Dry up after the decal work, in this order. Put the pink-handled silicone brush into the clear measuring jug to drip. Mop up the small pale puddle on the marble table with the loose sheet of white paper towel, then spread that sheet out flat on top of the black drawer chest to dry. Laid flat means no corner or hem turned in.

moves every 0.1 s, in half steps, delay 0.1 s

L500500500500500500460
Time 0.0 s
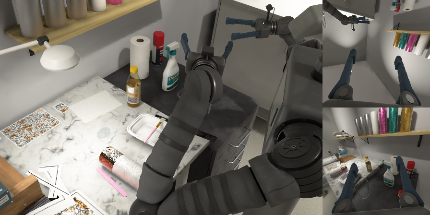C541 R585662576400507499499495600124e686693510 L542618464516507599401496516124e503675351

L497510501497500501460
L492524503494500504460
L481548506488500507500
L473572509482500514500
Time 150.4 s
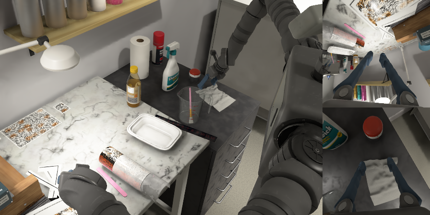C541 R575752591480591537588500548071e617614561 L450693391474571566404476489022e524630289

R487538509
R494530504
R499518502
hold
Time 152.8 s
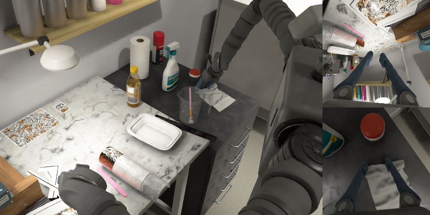C541 R572759593481591538590500544056e613622562 L450693391474571566404476489022e524630289

R500454500
R500438500500502500500
R500428500
R503426499
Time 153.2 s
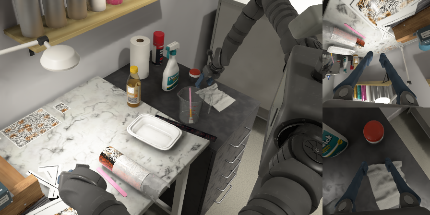C541 R572750593481591538590500543056e614614560 L450693391475571566404476489022e524630289

R503436499
R502450501
R500470500
hold
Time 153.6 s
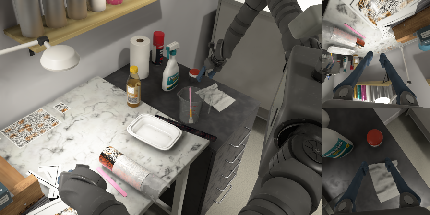C541 R572741593481591538590500543056e614605558 L450693391475571566404476489022e524630289

hold
hold
hold
R503498504
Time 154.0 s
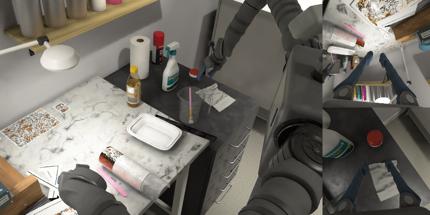C541 R572741593482591538590500543056e613604557 L450693391474571566404476489022e524630289

R505492512504502502500e519500502
R513486524505504503500e533500505
R522480537508506502500e550502507
R530474548510506503500e562502506
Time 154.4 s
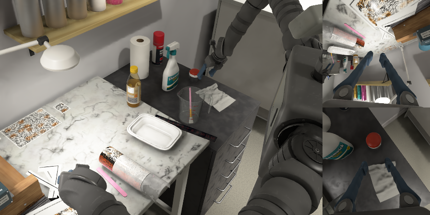C541 R573739595482590540591500542056e615604558 L450693391475571566404476489022e524630289

R536472553512508503500e577506506
R544474555512510503500e588514507
R548480552512512503500e597526507
R550490544510512503500e600538504
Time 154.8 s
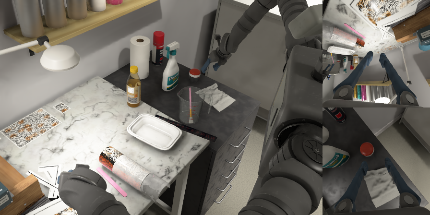C541 R579735604482587546593499537056e627605559 L450693391475571566404476489022e524630289

R547502532506510501500e600552504
R538516518504508500500e595566502
R525530503501506498500e584578501
R510540489496502498500e571588501
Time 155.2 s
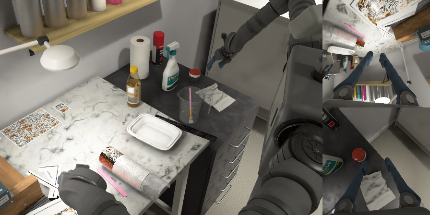C541 R587735609484585550595499532056e643612559 L450693391475571566404476489022e524630289

R494548475495498497500e555594500
R478552463492494498500e540594500
R462552455490492497500e523594498
R448548450490490497500
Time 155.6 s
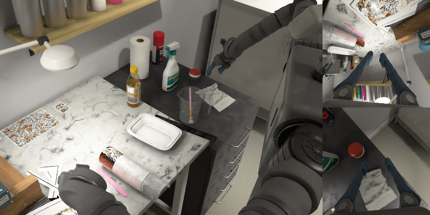C541 R585744604485587546594499534056e654630559 L450693391475571566404476489022e524630289

R442542450490488497500
R443534452492488498500
R448526457492488498500
R457518466494490499500e487538500
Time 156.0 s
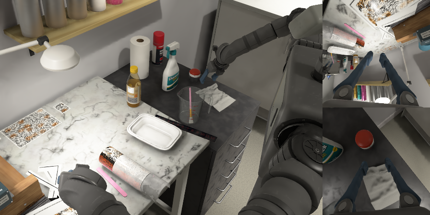C541 R576750596483590540592499540056e654642559 L450693391475571566404476489022e524630289

R468512475496492500500
hold
hold
hold
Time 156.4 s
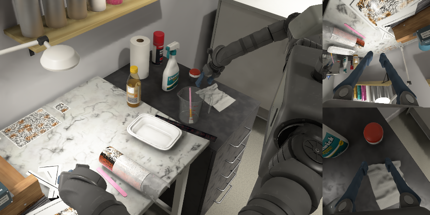C541 R572752593482591538590500543056e652645559 L450693391474571566404476489022e524630289

hold
R499516497500498500500
R499532497
R499542497
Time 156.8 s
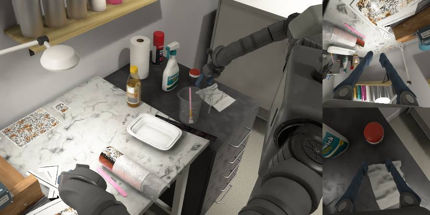C541 R572753593482591538590500544056e652646559 L450693391474571566404476489022e524630289

R500536500
R500524500
hold
hold
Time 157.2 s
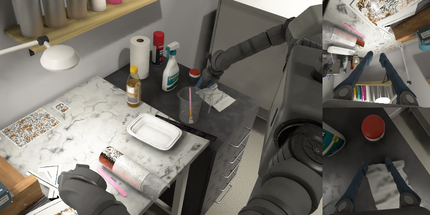C541 R572758593482591538590500544056e651650559 L450693391474571566404476489022e524630289

hold
hold
R500502500
R500506500
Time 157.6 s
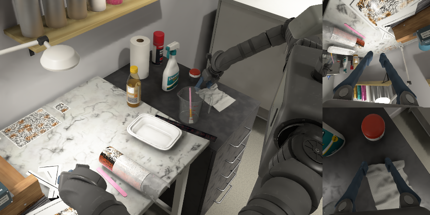C541 R572758593481591538590500544056e651651559 L450693391474571566404476489022e524630289

R500512500
R500514500
R500516500
R500516500
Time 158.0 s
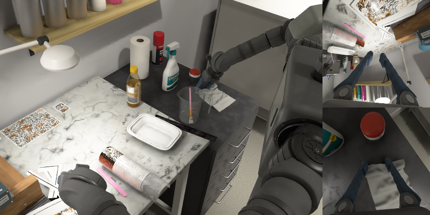C541 R572760593481591538590500544056e651652558 L450693391474571566404476489022e524630289

R500500500
hold
hold
hold
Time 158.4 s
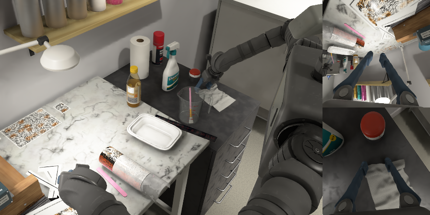C541 R572760593482591538590500544056e651652558 L450693391474571566404476489022e524630289

hold
hold
R500502500
R500504500
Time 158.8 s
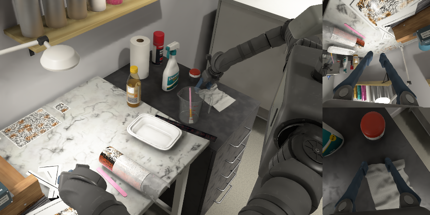C541 R572760593482591538590500544056e651652558 L450693391474571566404476489022e524630289

R496504505500494500500
R489504508500486500500
R483504512500478500500
R480504515500472500500
